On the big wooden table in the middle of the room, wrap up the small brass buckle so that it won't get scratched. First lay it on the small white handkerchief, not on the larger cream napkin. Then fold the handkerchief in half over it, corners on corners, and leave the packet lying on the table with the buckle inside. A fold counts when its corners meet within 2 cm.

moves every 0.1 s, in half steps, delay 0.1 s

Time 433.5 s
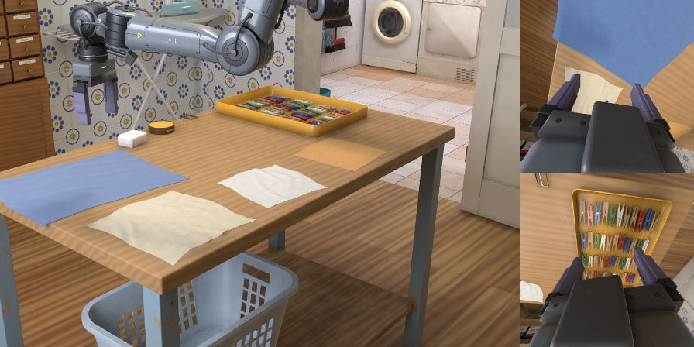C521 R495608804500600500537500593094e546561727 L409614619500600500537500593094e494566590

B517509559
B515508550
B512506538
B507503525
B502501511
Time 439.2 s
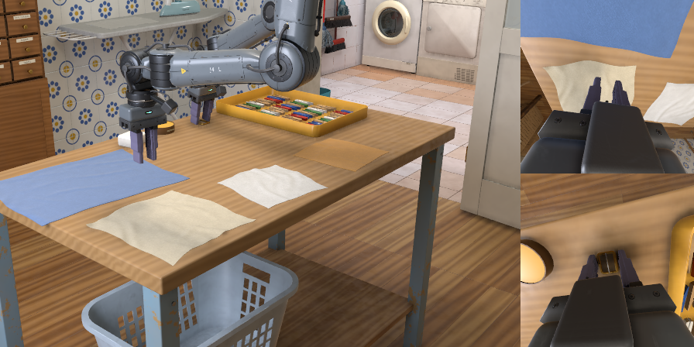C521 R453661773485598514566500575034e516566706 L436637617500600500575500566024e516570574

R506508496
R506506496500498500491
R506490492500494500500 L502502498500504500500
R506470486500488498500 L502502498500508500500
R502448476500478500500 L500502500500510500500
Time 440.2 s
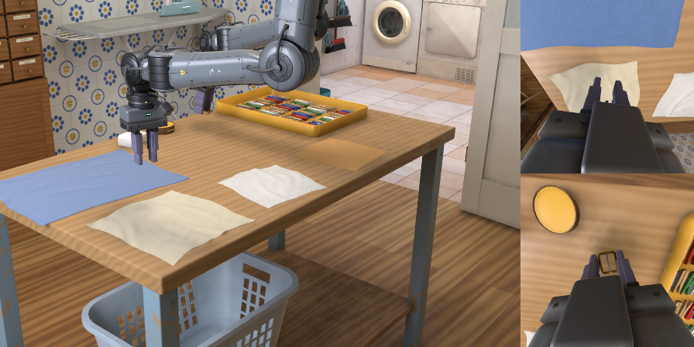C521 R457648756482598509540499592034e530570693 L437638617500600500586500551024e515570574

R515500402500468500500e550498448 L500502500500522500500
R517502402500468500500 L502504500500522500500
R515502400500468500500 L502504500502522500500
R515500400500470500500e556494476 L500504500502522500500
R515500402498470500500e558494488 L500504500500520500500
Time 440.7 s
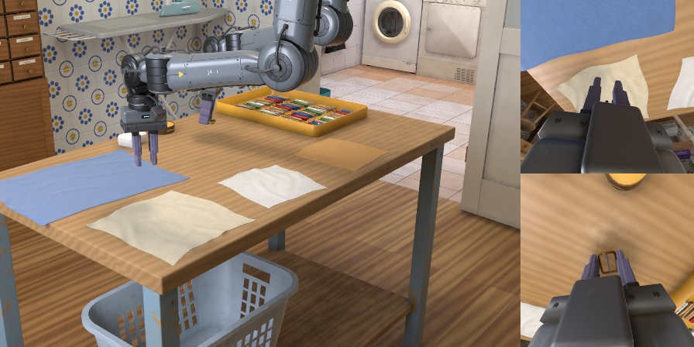C521 R461648728480598503510499600034e544569680 L437639616500600501595500531024e515570574

R515502402498468500500 L500504500500520500500
R515502402498468500500 L502504500500522500500
R515500400498470500500 L500502498500522500500
R517500400500470500500 L500502500500522500500
R517500402500468500500 L500504500500522500500
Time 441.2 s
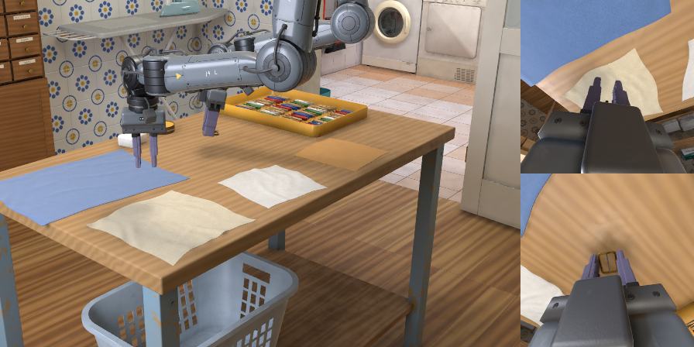C521 R466648700480598496480500598034e558567678 L437640616500600500599500511024e514570573

R517502402498468500500 L502504500500522500500
R515502402498468500500 L500502500500522500500
R515500402500470500500 L500502500500522500500
R515500402500470500500e508500514 L500504500500520500500
R515500400498468500500 L500504498500520500500
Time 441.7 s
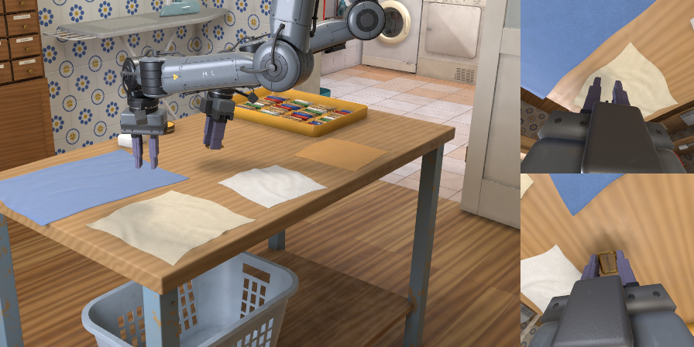C521 R470648673482598490452500587034e566566682 L437640616500600500599500489024e513570572

R515500400498468500500 L500504498500522500500
R515500404500470500500 L500504500500520500500
R515500408500472500500 L502504500500518500500
R513500422500476500500 L500502498500514500500
R508500442498482500500 L500502500500510500500
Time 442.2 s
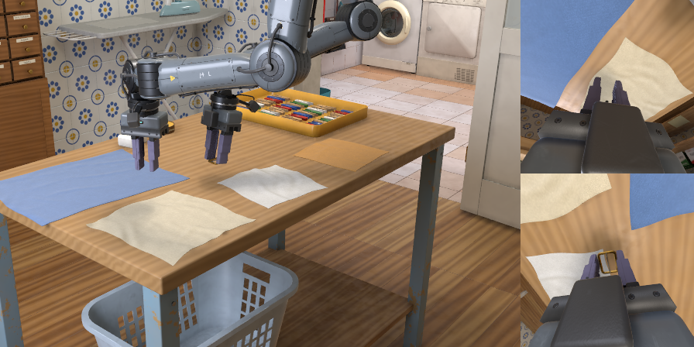C521 R474648646486598486429500570034e563567686 L437642616500600500596500471024e511570571

R504500466498488500500 L500500502500506500500
R502500482 L502500500500504500500
R502500494500498500500 L500500500
hold
hold
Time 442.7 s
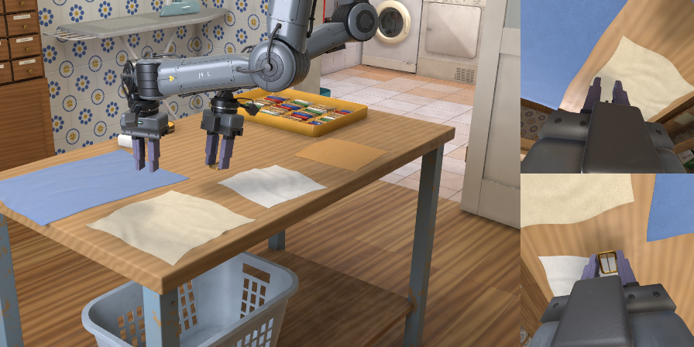C521 R475648639487598484423500564034e560568685 L437642616500600500594500467024e511570571

R500500500
B499500499
B495502492
B488507480
B480512465
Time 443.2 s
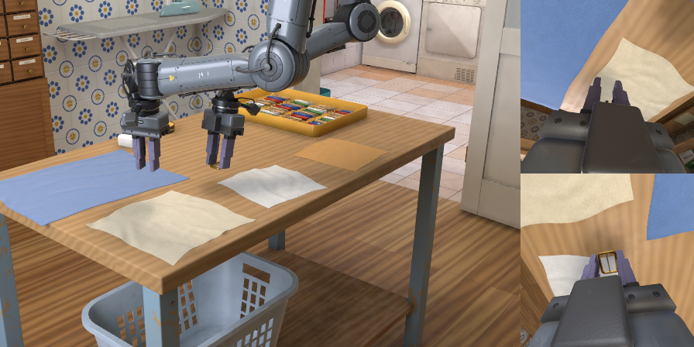C521 R477648640487598484425500566034e561568685 L438642617500600500594500465024e511570571

B473516452
B467519442
B463522435
B461524431
B460525430
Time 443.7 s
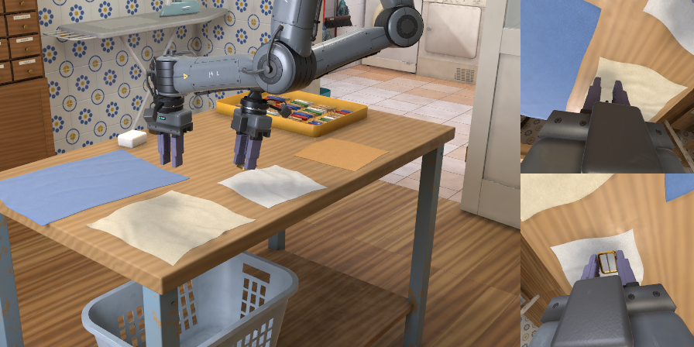C521 R494648639484598487440500580034e584568667 L452642625500600500584500446024e513570565

B461524431
B465522436
B470518445
B475514456
B482510469
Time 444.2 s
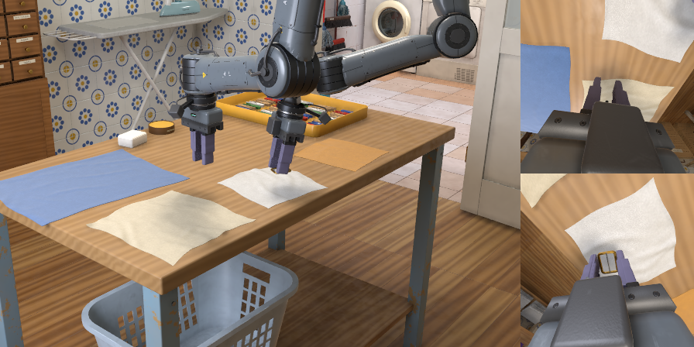C521 R514648633481598492461500592034e609568639 L469642630500600500569500428024e514570557

B490506483
hold
hold
hold
L502500500500502498500
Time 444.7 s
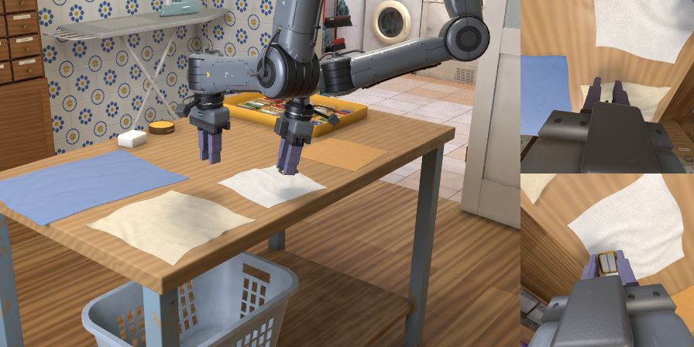C521 R517648632481598493465500594034e614568631 L472642631500600500566500425024e514570555

hold
L500500500500500500500
hold
hold
hold
R498514500
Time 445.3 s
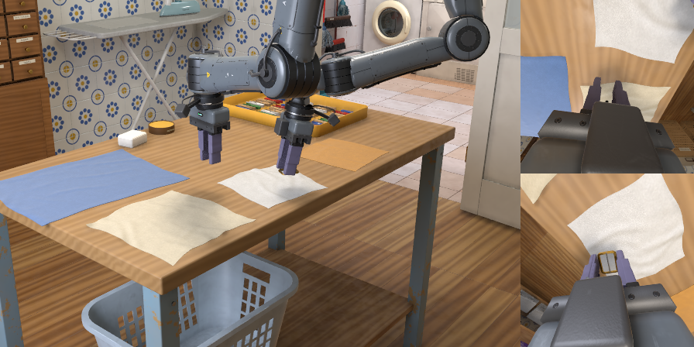C521 R517648632481598492465500594034e614568631 L472642631501600500565500424024e514570556

R496530500
R494542500
R496546500
R498538500
R500526500500500500513
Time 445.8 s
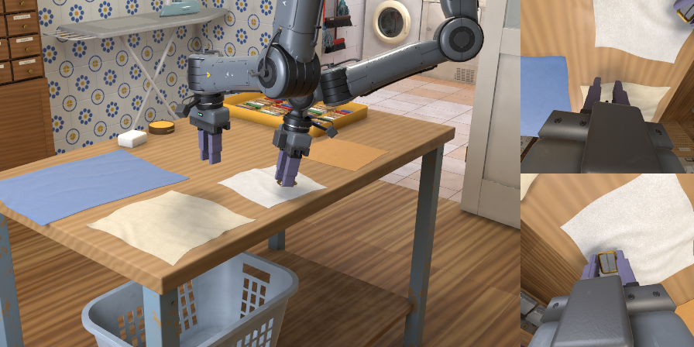C521 R516657632481598492465500594034e610568630 L472642631500600500565500424024e514570556

R500514500
hold
hold
hold
hold
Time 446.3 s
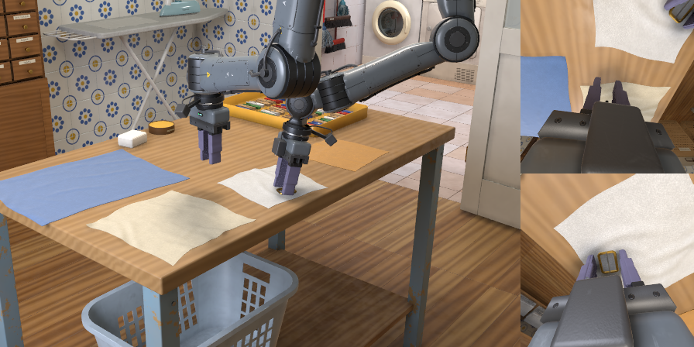C521 R516660632481598492465500594047e608568630 L472642631501600500565500424024e514570556

hold
hold
R500484500 L502500504
R500466504500500500497 L504502508
R500458524502494498500 L506504512
R498456548504488494500 L506504516
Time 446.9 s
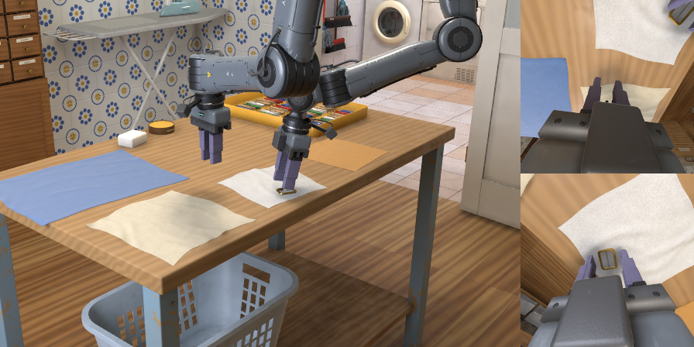C521 R516656633481598493465500594047e610568630 L473642632501600500565500424024e514570556

R495466572506484492494 L508504520
R493480586506480490488 L510506524
R495488590506478488500 L512508524
R495488590506478488495 L512506526
R497486588506480490500 L510508524
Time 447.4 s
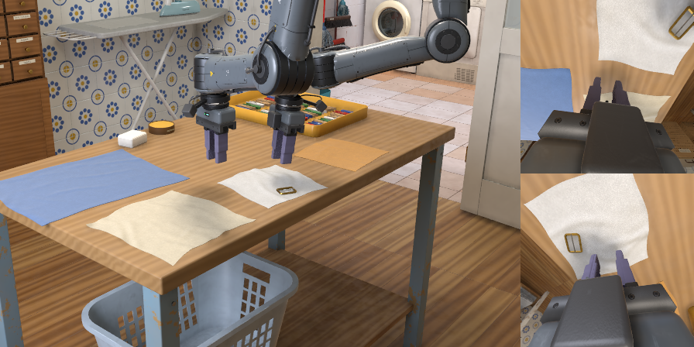C521 R515648654491599496448499586027e606570639 L476644638500600500565500424024e512570559

R497486584506480490497 L510506520500502502500
R497490570506482490500 L508504516
R496494552506488494500 L506504514500500500500
R498496530502494496500 L506504510
R500498514500498498500 L504502506
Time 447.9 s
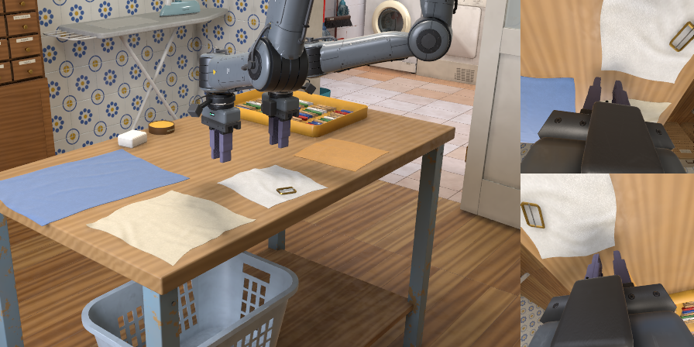C521 R514646673499600500436500577024e599571648 L478645643500600500565500424024e509569563

hold
R500500500
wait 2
R500514500502498500500 L500516500
R502530500 L500532498
R502546500 L498546496500498500500
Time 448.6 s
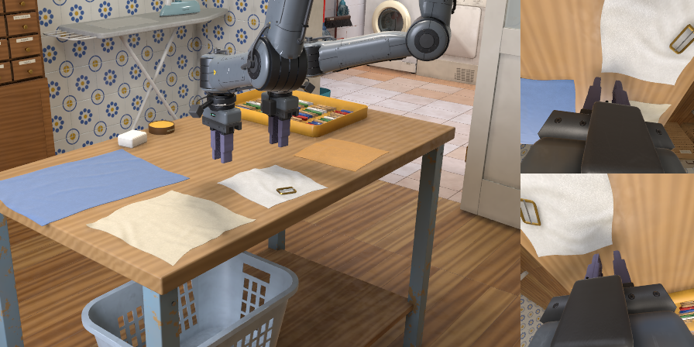C521 R514647674500600500435500576024e599571650 L479647643500600500565500424024e509569564

R502556500 L498554496
R502550500 L498550498
R502538500 L500538498
R500528500 L500528500
R500520498500500500491 L500520500500500500490
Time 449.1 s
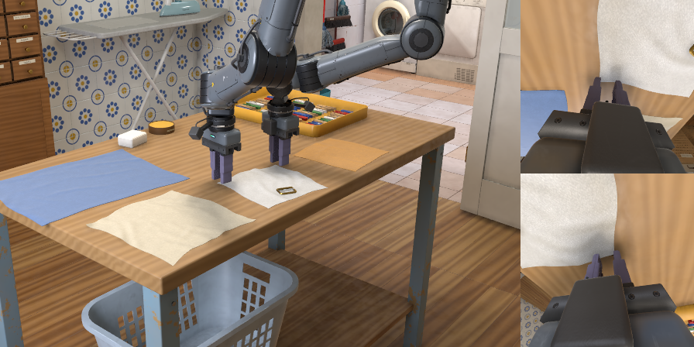C521 R515659674500600501435500576024e595570652 L478659643500600500566500424024e504567566

R500510498 L500510500
R502506498500500500490 L502506498500500500490
R504506496 L504506496
R504506496500500500490 L504506494500500500492
R506506496500498500493 L504506494500500500493
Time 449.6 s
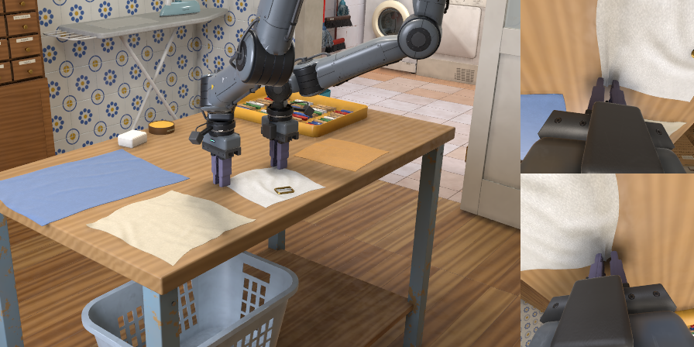C521 R514661674500600500435500576014e594570652 L478661643500600500565500424015e504567567

R506506496500500500494 L504506494500500500493
hold
R504506498500500498495
L502506496498500500495
hold
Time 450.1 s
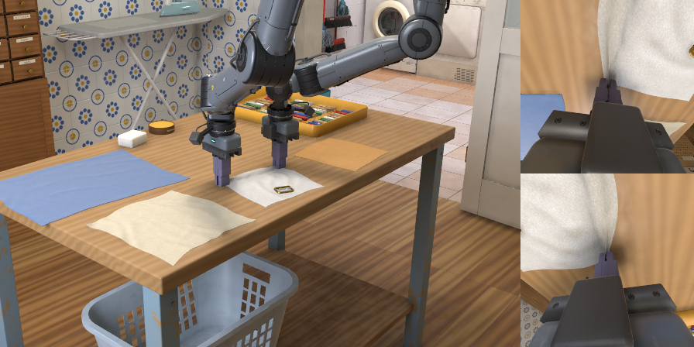C521 R514661674500600500435500576002e595570652 L478661643500600501565500424005e504567566

hold
hold
R508492494502500502500 L506492492502500502500
R510476490506500504500e534502490 L510476488506500506500
R514456486510500508500 L514456486510500508500
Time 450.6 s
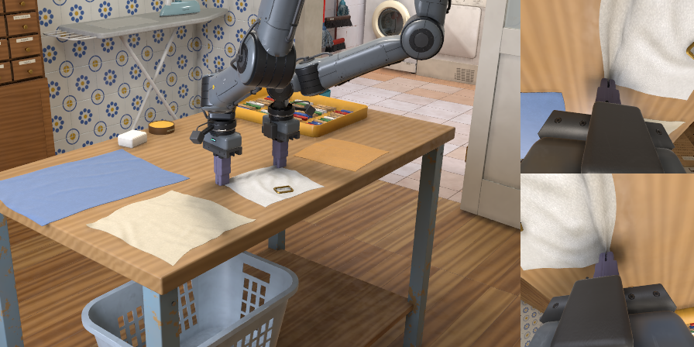C521 R515660673499600502435498576002e596570651 L479660642499600502565502424002e504568565

R514442484512500510500 L514444484512500510500
R520440478516500512500 L520442478514500514500
R524446468518500516500 L526446470516500516500
R530458460518500518500 L532456462520500516500
R534468456520500518500 L536468460522500518500
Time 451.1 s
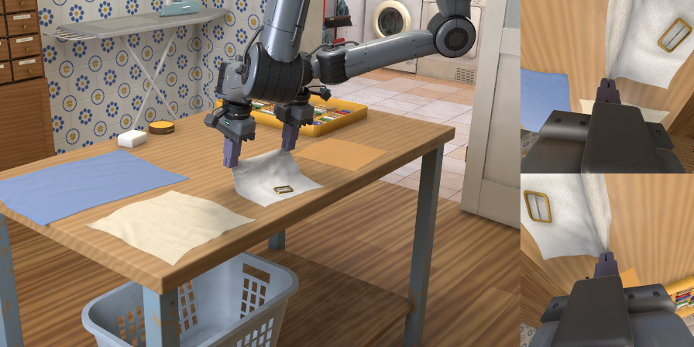C521 R520645666487598516436479574002e613569656 L485645635487598515564520426002e507569544

R534482460518500516500 L534482462518500516500
R530494470514500512500 L528492468514500512500
R520500482508500508500 L518498480510500508500
R510500490504500504500 L508502490
hold
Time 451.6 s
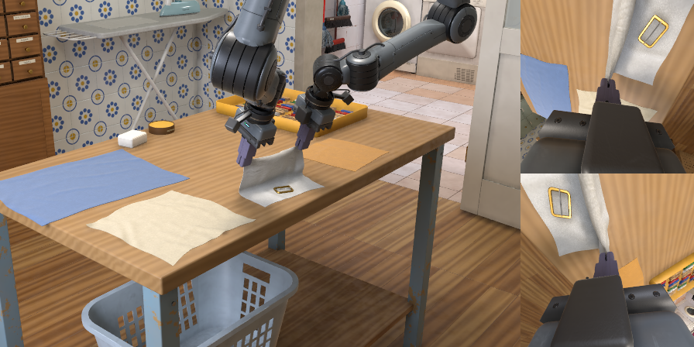C521 R528642658476593528439463570002e618564675 L492642627476593528561537430002e495562527

L498500500
hold
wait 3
L500500500
hold
R502502496502500502500 L504502498502500502500e500498496
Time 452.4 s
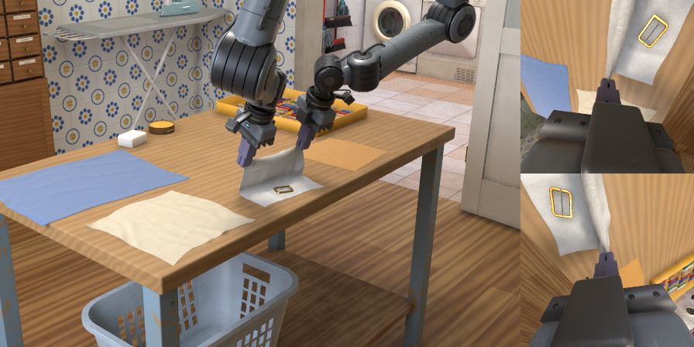C521 R528642658476593529439463570002e618564676 L492642627476593528561537430002e495561526

R510508486508498506500 L512508488508500506500e490492490
R522516474512498510500e474502508 L522516474512500512500
R530526466516500514500 L528524464516500516500
R534532462518500516500 L530530460518500516500
R530534466518500514500 L528534464518500516500
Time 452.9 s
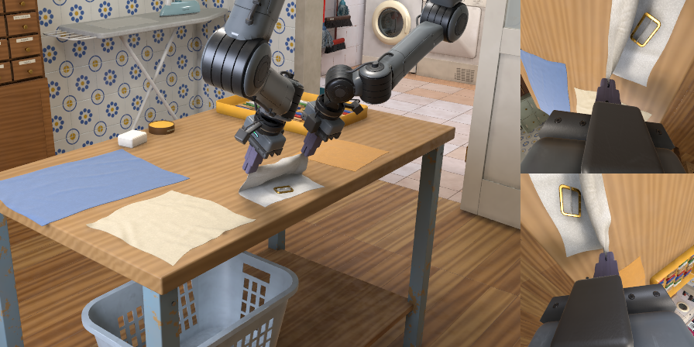C521 R532645652469588536442453566002e613565676 L496645622469588536558547433002e492560524

R526536470514500512500 L524536468514500514500
R522538476512500510500 L522538474512500510500
R518538480510500508500 L518538480510500508500
R514534482506500506500 L512534484508500508500
R510524490504500506500 L508524490
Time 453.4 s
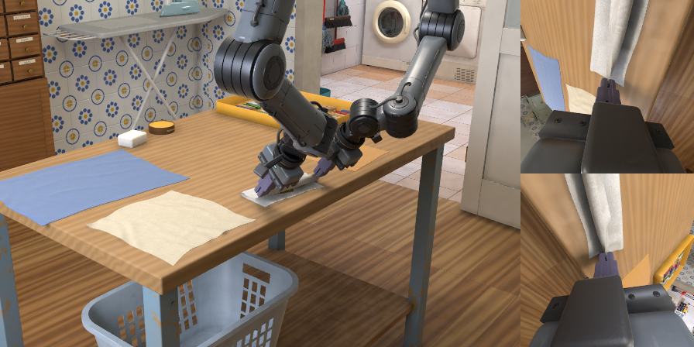C521 R539655645460578547448438559002e610569665 L503655614459578547551562441002e498562524

R506512496 L506512496502500502500
hold
hold
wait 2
R498500500500500500513 L498500500500500500513
hold
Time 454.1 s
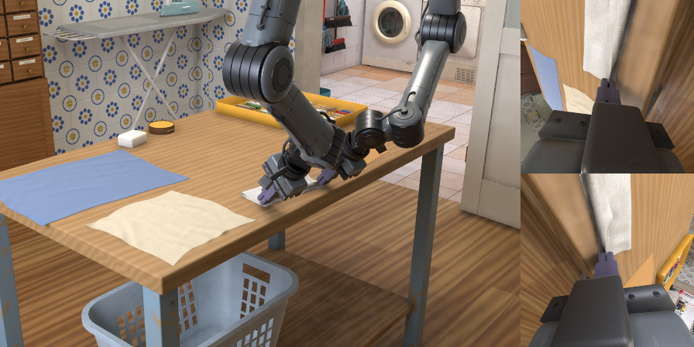C521 R540658643458577548450436558002e610569661 L504658612458576549550565442002e501563524

R500500500
hold
hold
hold
R500500500500500500503 L502500500500500500503
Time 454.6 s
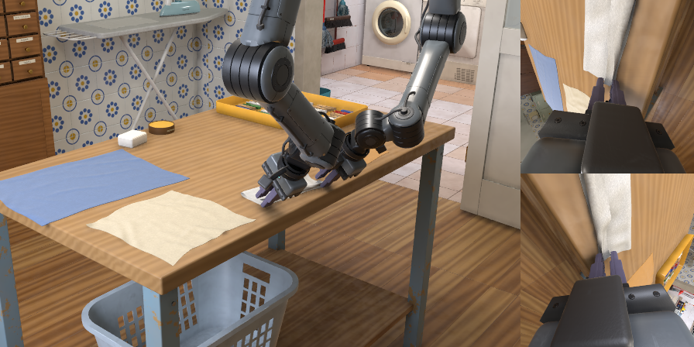C521 R540659643458577548450436558015e610569661 L504658612458576549550565442015e501563524

R506492494 L506492494
R512480488500500498517 L512480486500500498517
R514464488494500494500 L510464482494500494500
R512452494486500488523e512490540 L504452486486500488523
R506450508482502484500e512486552 L494450496482500484500
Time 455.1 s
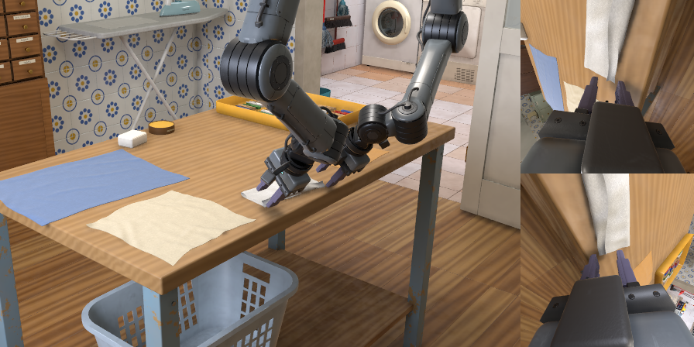C521 R542654641459578547448438559035e612569662 L506654609459578547551562441035e499561521

R500454514480502482524e514484554 L486454502480500482524
R500458514478500480500 L484458504478500480500
R498460516480500480515 L486458504478500480515
R498466514484500484500 L488464504482500484500
R500472510486500490500 L490474500486500488500
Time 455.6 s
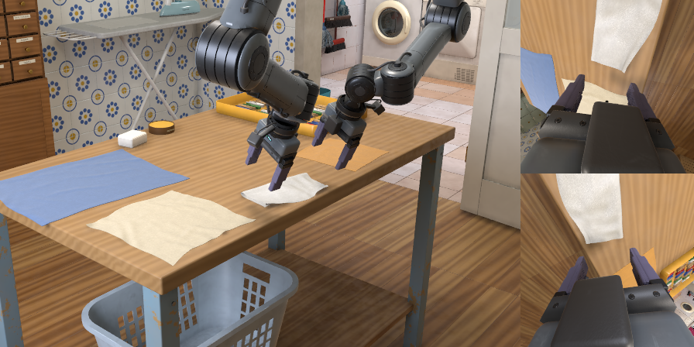C521 R543641644474592530440460569084e616564676 L503641610474592531560540431084e490555516

R502482506492500494500 L494484498492500494500
R500492504496500496500 L498492500496500496500
hold
hold
R500500500
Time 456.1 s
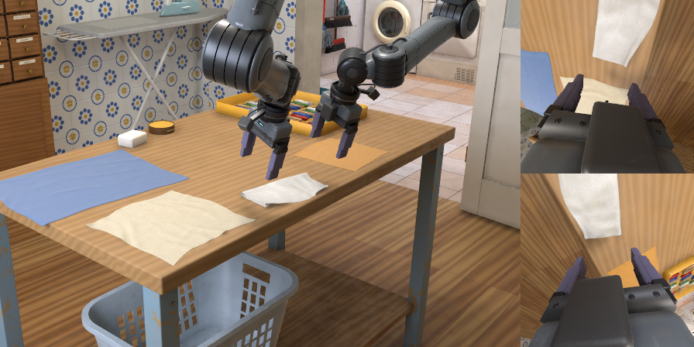C521 R543637646480595523437469572084e621563678 L501637610480595524562531428083e493555513

hold
hold
hold
hold
hold
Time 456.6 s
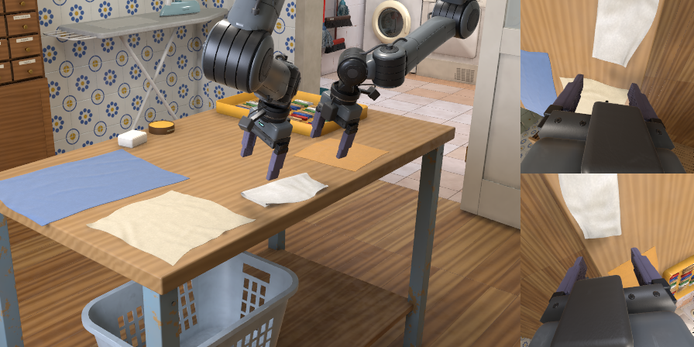C521 R543637646480595524438469572084e621563678 L501637610480595524562531428083e493555513

hold
hold
hold
hold
hold
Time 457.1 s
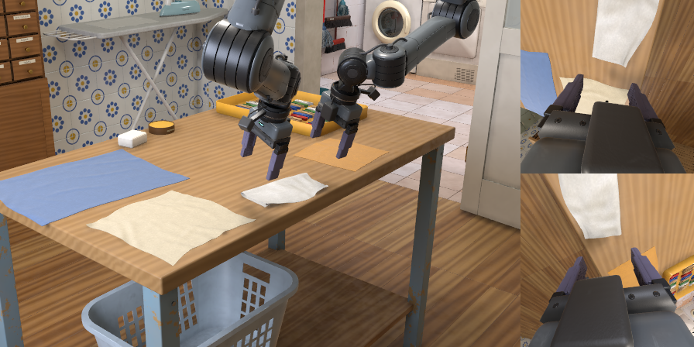C521 R543637646480595524438469572084e621563678 L501637610480595524562531428083e493555513

done
